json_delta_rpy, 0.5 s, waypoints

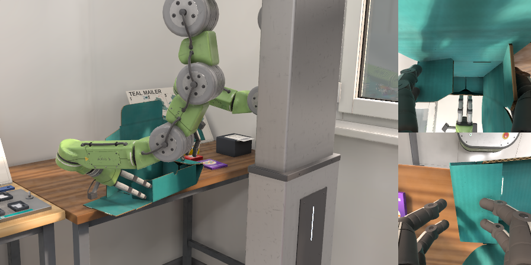R 421 -139 891, 3 -3 -100, -6 100 -3, 48, tips 18 -34 147, 18 30 146, -18 32 146, -18 -33 146. L 402 135 842, 3 -83 -56, 100 4 0, 126, tips 18 73 147, 18 -72 147, -18 -79 143, -18 73 145. Base. Camera -719 1044 1324, 66 -72 -21, -74 -67 2

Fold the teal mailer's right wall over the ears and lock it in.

{"right": {"position": {"x": -3.6, "y": 0.8, "z": -18.9}, "rotation": {"roll": -1.3, "pitch": 0.4, "yaw": -0.3}, "grip": 0.58, "thumb": {"thumb_x": 0.0, "thumb_y": -0.2, "thumb_z": 0.0}, "index": {"index_x": 0.0, "index_y": 24.4, "index_z": 2.9}, "middle": {"middle_x": 0.0, "middle_y": 10.9, "middle_z": 1.9}, "ring": {"ring_x": 0.0, "ring_y": 0.2, "ring_z": 0.1}}, "left": {"position": {"x": 1.3, "y": -1.9, "z": -0.6}, "rotation": {"roll": 0.0, "pitch": 0.1, "yaw": 0.5}, "thumb": {"thumb_x": 0.0, "thumb_y": -0.1, "thumb_z": 0.0}, "index": {"index_x": 0.0, "index_y": -0.4, "index_z": -0.1}, "middle": {"middle_x": 0.0, "middle_y": 10.8, "middle_z": 4.0}, "ring": {"ring_x": 0.0, "ring_y": -4.8, "ring_z": 2.0}}, "base": {"forward": 0.1, "left": 0.0, "turn_left": 0.0}}
